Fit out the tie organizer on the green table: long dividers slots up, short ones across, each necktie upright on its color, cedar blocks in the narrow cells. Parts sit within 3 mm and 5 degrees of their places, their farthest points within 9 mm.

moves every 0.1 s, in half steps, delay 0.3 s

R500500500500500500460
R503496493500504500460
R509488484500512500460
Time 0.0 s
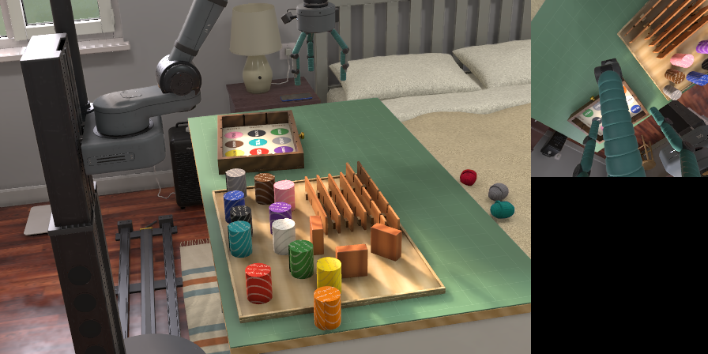C527 R526657698501600500518500402128e469580683

R516486468500522500460
R519490457500530500460
R524496450500534500460
R526500447500536500460
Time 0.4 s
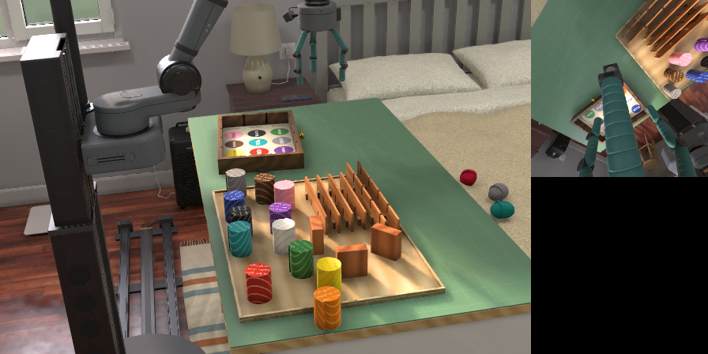C527 R528655694501600500509500400107e470580681

R524502448500536500460
R524504450500536500460
R524506450500536500460
R526508447500536500462
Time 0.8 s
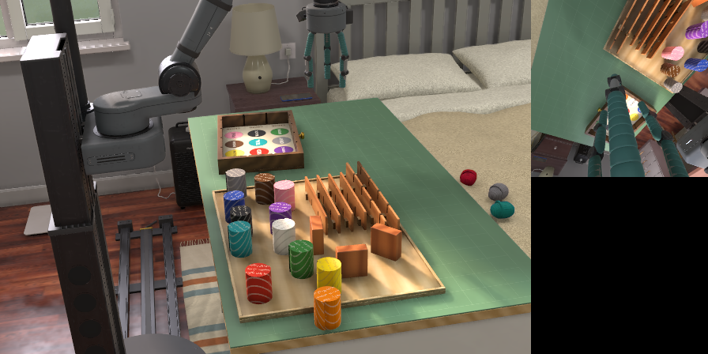C527 R533654683501600500482500402071e474582676

R526510447500536500500
R524512448500536500500
R524514450500536500500
R524516450500536500500
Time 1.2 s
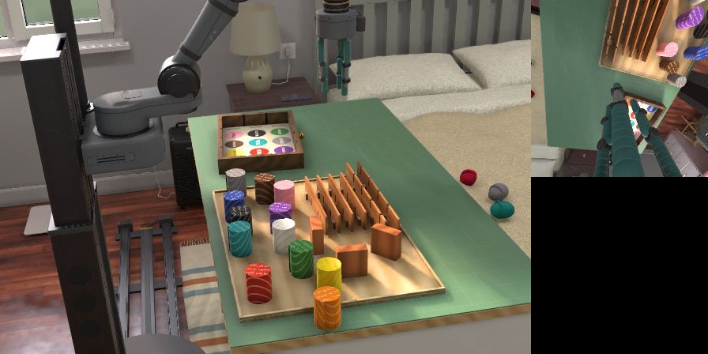C527 R539656672500600500455500411035e480585670

R526520447498536498500
R526522447498534498500
R526524449500536500500
R526528447500536500500
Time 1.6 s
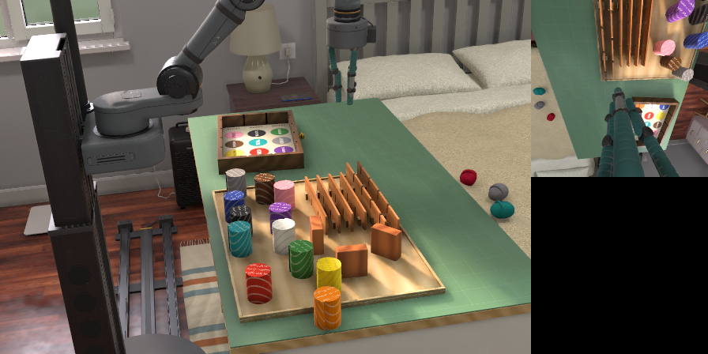C527 R544660660500600500432500427024e485589664

R526534447500536498500
R524538450500536498500
R524546450500536500500
R526558447500536500500
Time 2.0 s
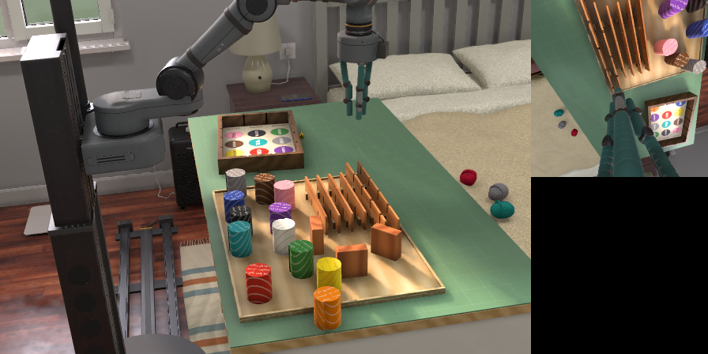C527 R549666649500600500415500448024e491595658

R524572452500532498500
R520582459498528498500
R515582472498520498500
R511574485500512498500
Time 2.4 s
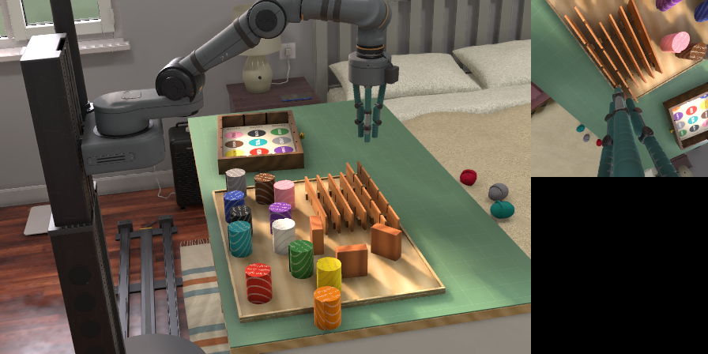C527 R554679637499600500404500473024e497604651

R505556493
R502540498
R500522500500500498500
R500508500
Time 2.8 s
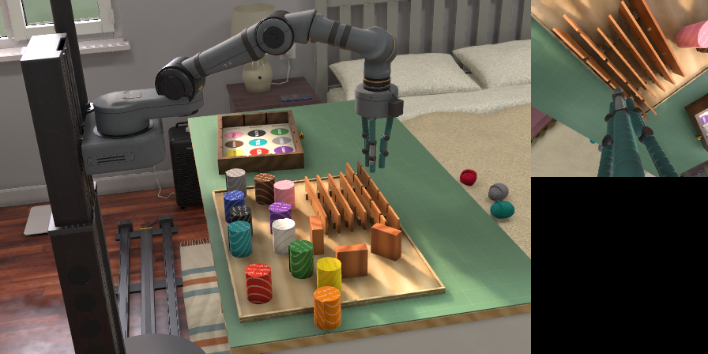C527 R556695633499600500401499483024e501612649

hold
R500500502
hold
hold
hold
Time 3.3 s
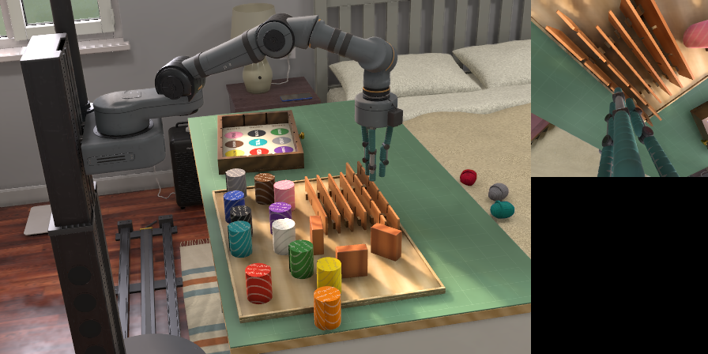C527 R557698633500600500401500483024e501613649

R500520498
R500540498
R502546500500500498500
R502540500
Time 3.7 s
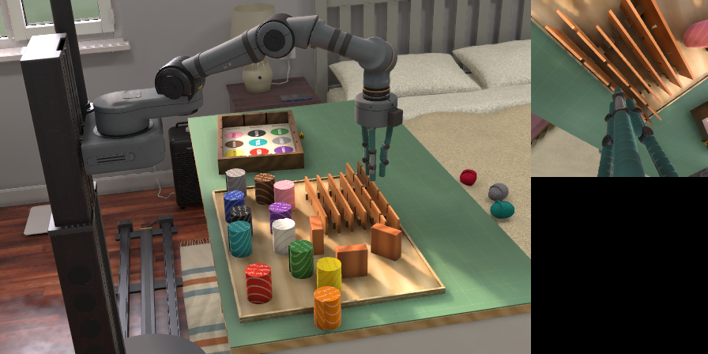C527 R557698633500600500401500483024e501614649

R500534498
R500528498
R502516500
hold
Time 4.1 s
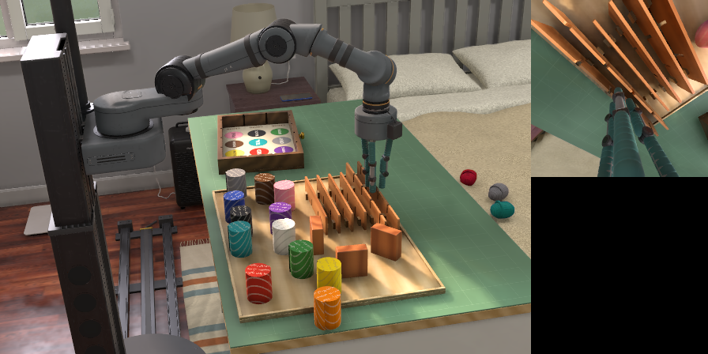C527 R557708633501600500401501483024e502618649

hold
R500498500500500500476
R500500500
hold
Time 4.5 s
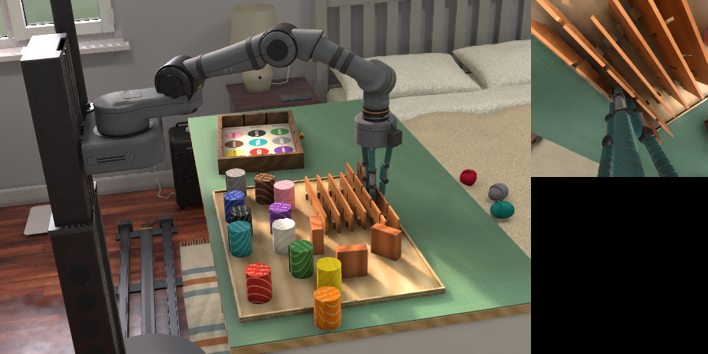C527 R557711633501600500401501483024e502619649

hold
hold
hold
hold
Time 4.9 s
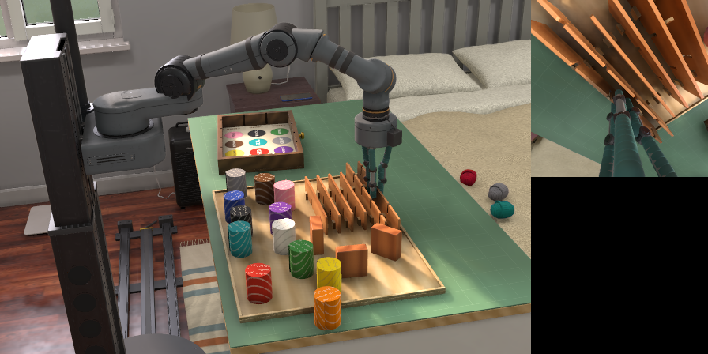C527 R557711633501600500401501483012e502619649

hold
hold
hold
R500476500
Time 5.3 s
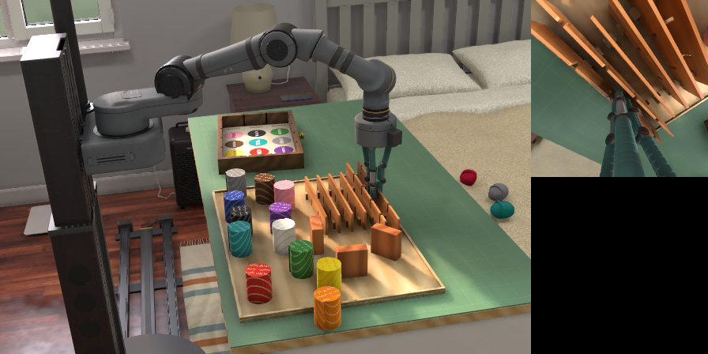C527 R557711633501600500401501483010e502619649

R500450500
R497436505
R491440514
R475454538e475464536
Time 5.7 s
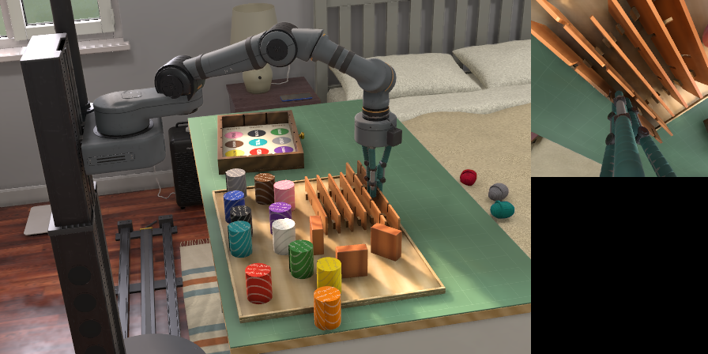C527 R557707633501600500401501483010e501616649

R459472564498502502500e466458559
R448482583
R443486588498502502500
R441490588500504502500
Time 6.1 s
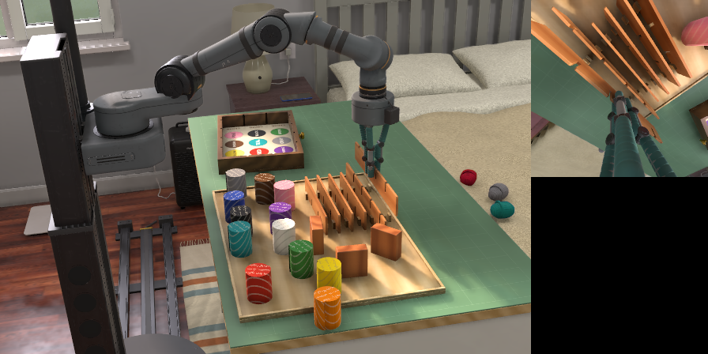C527 R553696638502600500401502484010e496607656

R443492588
R443492588498502502500
R443494588498502502500
R443496588498502502500
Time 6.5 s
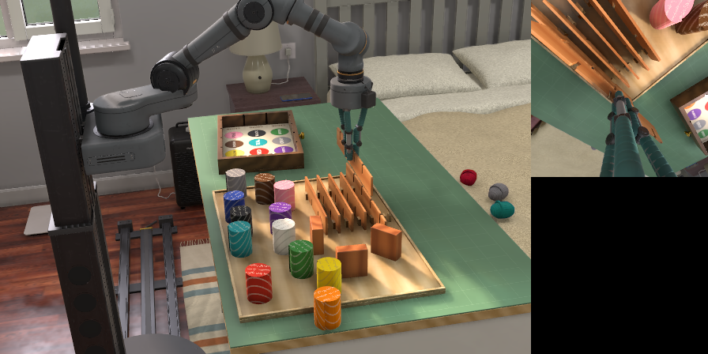C527 R541693657501600500401501486010e485597671

R443496588500504502500
R443498588
R443498588500502502500
R443498588498502500500
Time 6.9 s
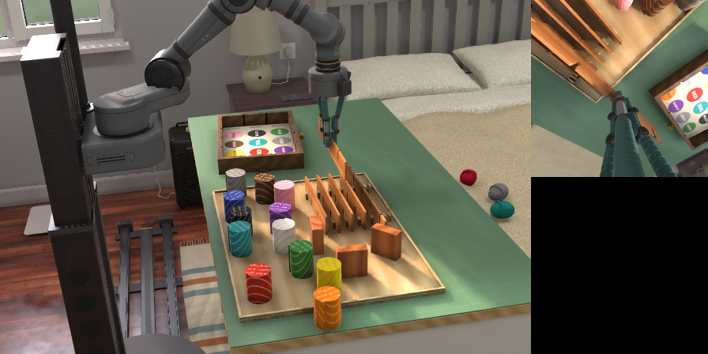C527 R529692677501600499401501487010e474591685

R443500588498502500500
R443500588
R443500588500502502500
R443502588
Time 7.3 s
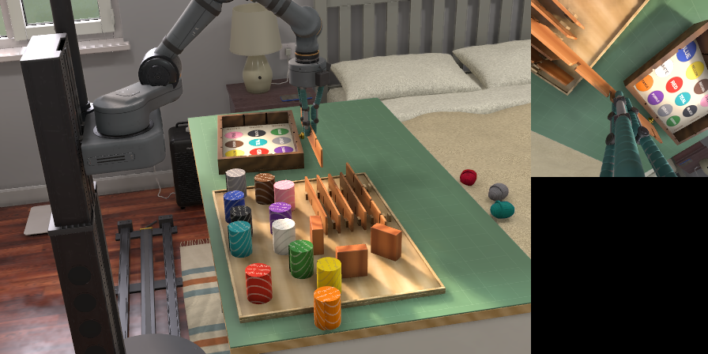C527 R517692697501600498401501490009e464587696

R445502587500502500500
R445504587500502500500
R447504585500502500500
R454506573500502502500
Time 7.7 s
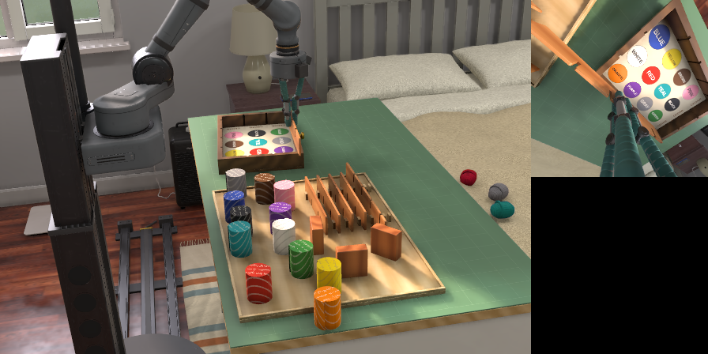C527 R504692716500600498400500491009e455585707

R462508559500502502500
R474512540
R485516524
R492520512e494514511
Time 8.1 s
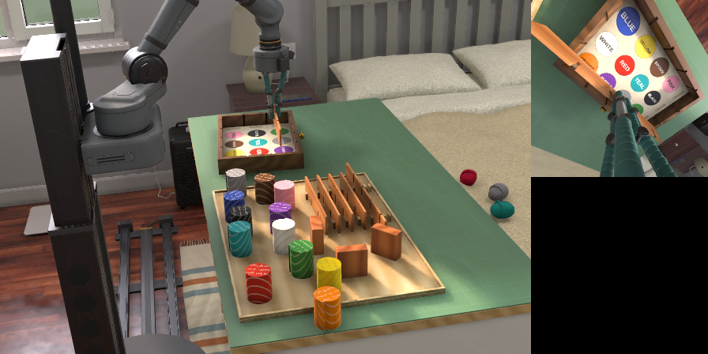C527 R493693734500600497400500493009e448586716

R499520504e500514508
R500514500
hold
R500500498
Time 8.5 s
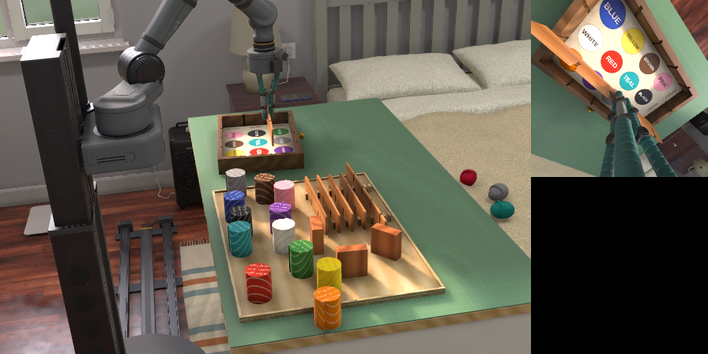C527 R490697739499600498400499493009e448589719

hold
hold
hold
hold
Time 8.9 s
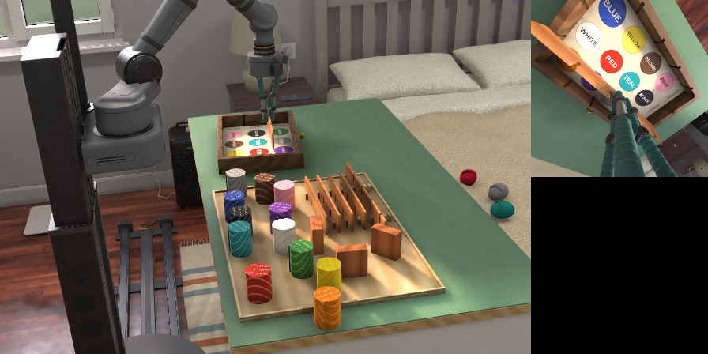C527 R490698739500600498400500493009e448589719

R500500502
R501502504500502498500
R501504506
R501504504
R500504502
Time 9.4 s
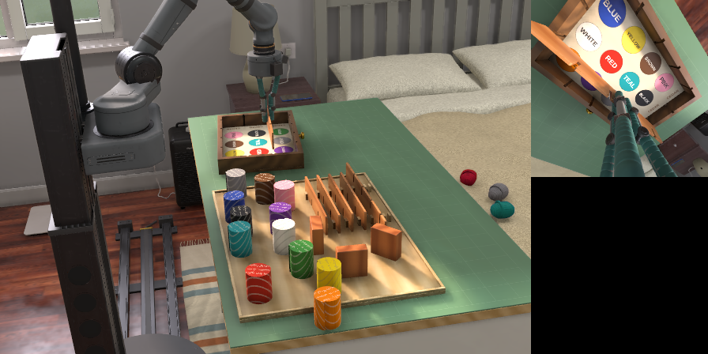C527 R490698739500600498400500494009e448589719

R502506500502500498500
R500508500
R500508500500500500500
R500508502
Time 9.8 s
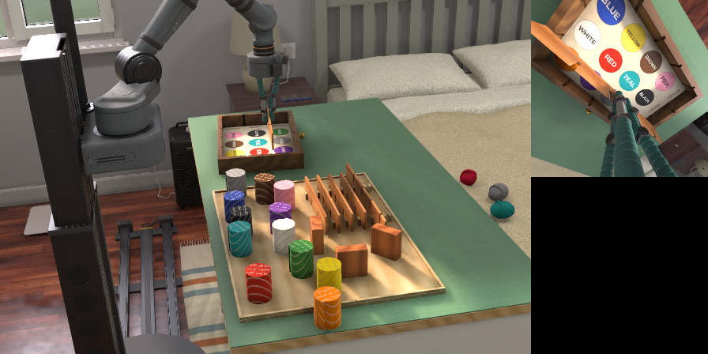C527 R491700740501600498400501494009e448590720

R500506502
R500506502
R498506500
R500508500502500500500
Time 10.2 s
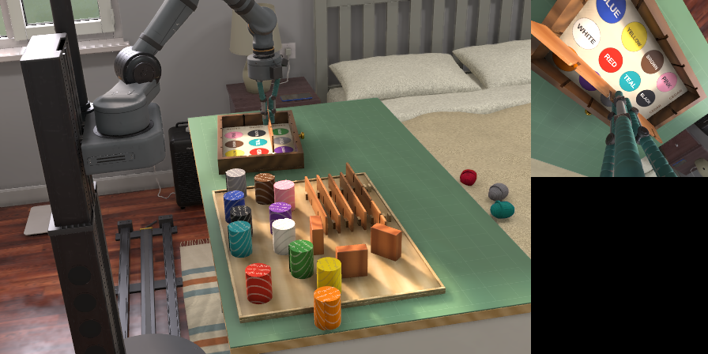C527 R491701740501600498400501494009e448590720

R500510498
R500510498502500502500
R500510500504500501500
R502510500
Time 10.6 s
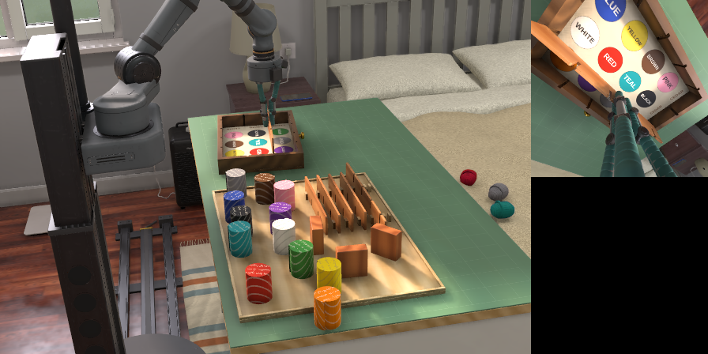C527 R491703740501600499400501494009e449591720

R502508498
R500508498
R500508500
R500510500
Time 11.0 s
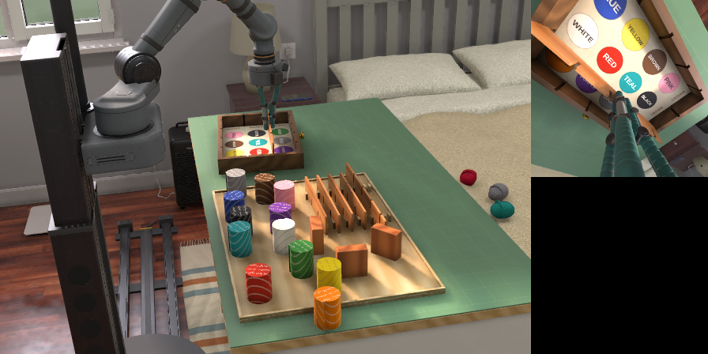C527 R491705740501600501400501494009e450592720

R500510500
R500510500
R500508500
R500508500
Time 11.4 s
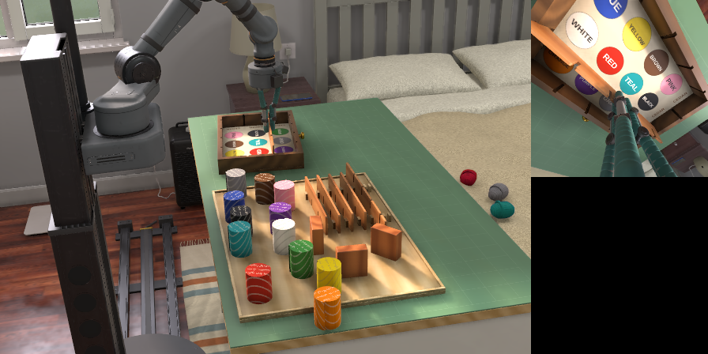C527 R491707740501600501400501494009e451593720

R500508500
R500510500
R500510500
R500508500
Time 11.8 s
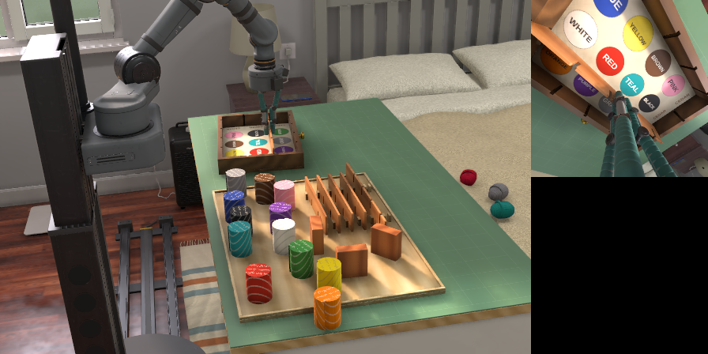C527 R491709740501600501400501494009e452594721

hold
hold
R500500500500500500512
hold
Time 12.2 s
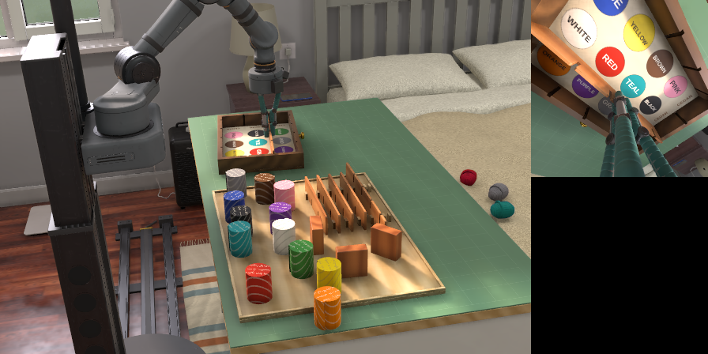C527 R491711740501600501400501494009e452595721

hold
hold
hold
hold
R500476500
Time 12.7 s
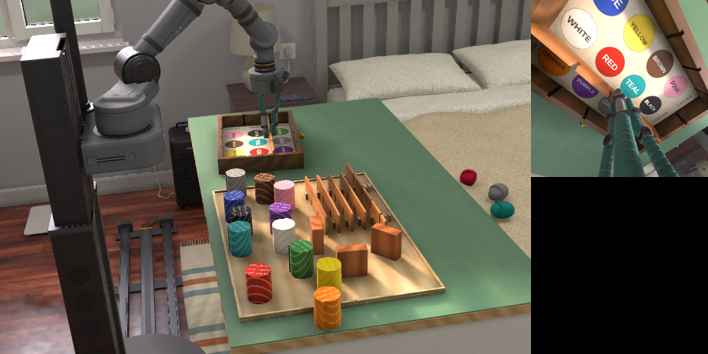C527 R491711740501600501400501494021e453595721

R500452500
R501440496
R504440489498500500503
R518456468498500500503
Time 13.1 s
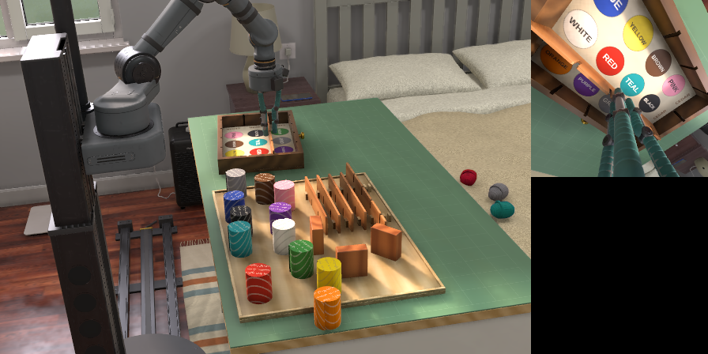C527 R491706740501600501400501494022e450592720

R532474442500498502500
R545486417500498502500
R549490406
R551492403500498500500
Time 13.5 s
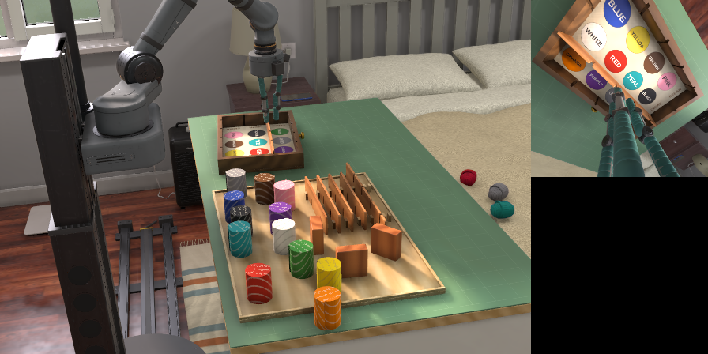C527 R494696733501600500400501493025e449587714

R551494405500496500500
R551496405
R551496403500498500500
R551496403500498500500
